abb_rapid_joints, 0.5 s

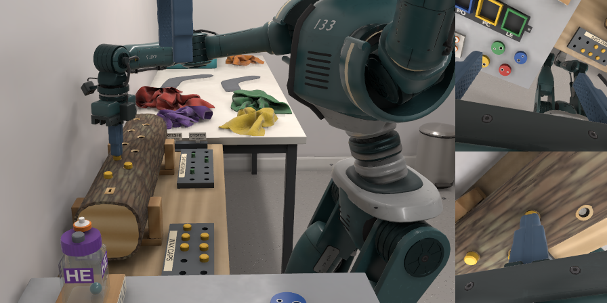R joints 75 38 -76 90 -103 94 -97, 510 -185 169, 2 0 -100, -54 -84 -1, 0. L joints 151 53 -126 87 -57 107 -148, 413 347 482, 1 0 -100, 6 -100 0, 110. Torso joints 424. Base. Camera 465 975 571, -17 -93 -34, -98 18 0
T_ROB_R: MoveAbsJ [74.9,37.6,-75.9,89.5,-102.8,93.7,-97.4], vmax, fine, tool0;
T_ROB_R: g_MoveTo 0.0;
T_ROB_L: MoveAbsJ [151.0,52.7,-126.1,87.2,-57.3,107.3,-148.2], vmax, fine, tool0;
T_ROB_L: g_MoveTo 110.0;
Set_torso [424.1];
Set_base [0.0,0.0,0.0];

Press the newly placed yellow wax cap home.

T_ROB_R: MoveAbsJ [76.8,34.6,-75.3,95.1,-100.8,97.4,-89.0], vmax, fine, tool0;
T_ROB_R: g_MoveTo 28.0;
T_ROB_L: MoveAbsJ [150.9,52.5,-126.1,86.9,-57.3,107.4,-148.4], vmax, fine, tool0;
